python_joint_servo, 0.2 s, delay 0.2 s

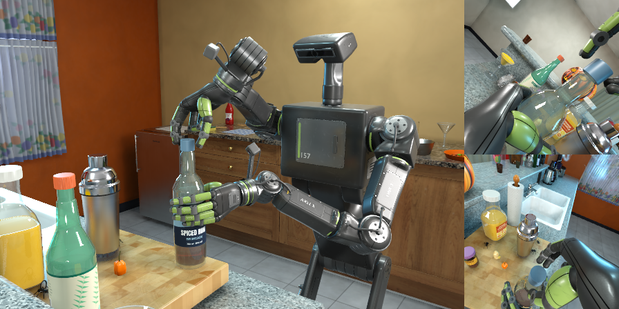R joints 118 -7 -100 39 -104 113 -52, 614 -69 350, 34 3 -94, 3 -100 -2, 45, tips 15 17 124, 24 77 125, 6 77 125, -10 40 66, -22 39 59. L joints 43 3 -46 93 -19 -47 133, 627 -88 220, 57 -82 -5, -82 -57 -1, 96, tips 15 9 124, 21 -103 125, 4 -103 125, -13 -104 122, -28 -102 103. Torso joints 466. Camera 1282 558 513, -78 -59 -21, -60 80 0
right.servo_j([2.060, -0.114, -1.745, 0.685, -1.813, 1.970, -0.905])
right.gripper.move(0.045)
right.move_thumb(0.015, 0.017, 0.124)
right.move_index(0.024, 0.077, 0.125)
right.move_middle(0.006, 0.077, 0.125)
right.move_ring(-0.010, 0.040, 0.066)
right.move_little(-0.022, 0.039, 0.059)
left.servo_j([0.749, 0.057, -0.797, 1.629, -0.329, -0.819, 2.325])
left.gripper.move(0.096)
left.move_thumb(0.015, 0.009, 0.124)
left.move_index(0.021, -0.103, 0.125)
left.move_middle(0.004, -0.103, 0.125)
left.move_ring(-0.013, -0.104, 0.122)
left.move_little(-0.028, -0.102, 0.103)
torso.move(0.466)

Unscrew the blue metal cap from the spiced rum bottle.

right.servo_j([2.060, -0.115, -1.746, 0.683, -1.814, 1.969, -0.907])
right.move_index(0.024, 0.078, 0.126)
right.move_ring(-0.010, 0.040, 0.067)
right.move_little(-0.021, 0.039, 0.059)
left.gripper.move(0.086)
left.move_thumb(0.015, 0.003, 0.125)
left.move_index(0.021, -0.096, 0.126)
left.move_middle(0.004, -0.098, 0.125)
left.move_ring(-0.013, -0.099, 0.122)
left.move_little(-0.028, -0.101, 0.104)
